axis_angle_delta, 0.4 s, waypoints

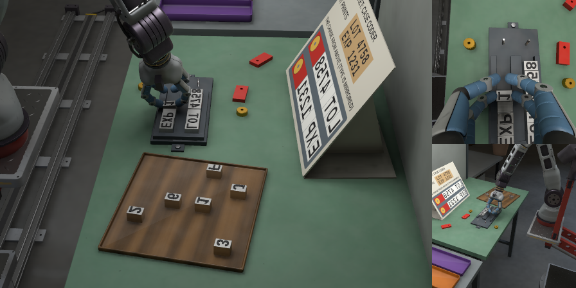R 680 136 49, 8 42 -90, 100 0 9, 6, tips 18 -13 143, 18 9 142, -18 21 146, -18 -21 146. Camera 857 -1201 927, -4 80 -60, 100 5 -1

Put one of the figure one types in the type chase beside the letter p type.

position: 0.3 -0.2 -0.5; rotation: 0.04 1.00 0.01 5.0; gripper: 0.5; thumb: 0.0 0.0 0.0; index: 0.0 0.0 0.0; middle: 0.0 -1.2 -0.4; ring: 0.0 1.2 -0.4
